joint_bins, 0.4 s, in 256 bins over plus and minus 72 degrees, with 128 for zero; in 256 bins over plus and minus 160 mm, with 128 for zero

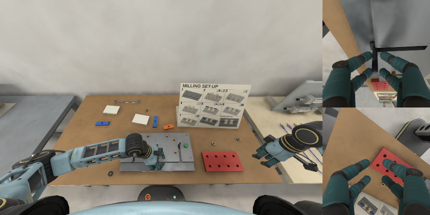R joints 103 117 -116 128 76 -83 -111, 271 -450 158, 0 0 -100, -57 82 0, 22, tips 19 -19 131, 19 19 131, -19 19 131, -19 -19 131. L joints 33 41 -76 124 -131 66 71, 280 6 62, -3 -44 -90, 100 -7 0, 14, tips 19 15 131, 19 -15 131, -19 -14 131, -19 14 131. Torso joints 822. Base. Head 0 50. Camera 129 -2 669, 65 0 -76, 0 -100 0

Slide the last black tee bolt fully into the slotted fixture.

128 127 128 127 128 128 128 51 128 128 128 128 128 128 128 128 128 128 128 128 135 124 131 116 139 127 119 32 128 128 128 128 128 128 128 128 128 128 128 128 128 128 128 128 128 128
